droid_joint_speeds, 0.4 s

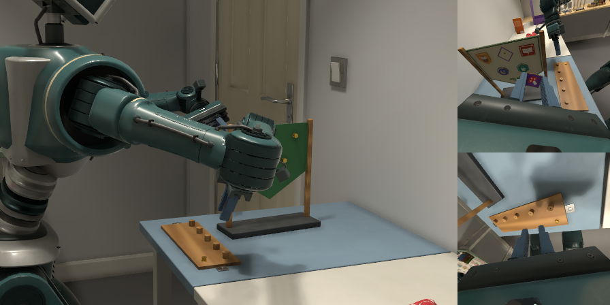R joints 68 59 -78 123 -84 72 -105, 346 -141 109, -12 43 -90, -31 -87 -37, 21. L joints 56 56 -57 97 136 -59 -94, 469 121 222, 1 -95 -33, -91 13 -39, 28. Torso joints 365. Base. Camera -292 -1390 522, 45 87 -20, 89 -46 1

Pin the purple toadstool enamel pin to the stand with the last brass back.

[0.07, -0.32, -0.53, 0.44, -1.00, 0.46, 0.61, 0.81, -0.08, -0.81, 0.22, -0.84, 0.24, -0.15, -1.11, 1.00, -0.003, 0.000, 0.000, 0.000]
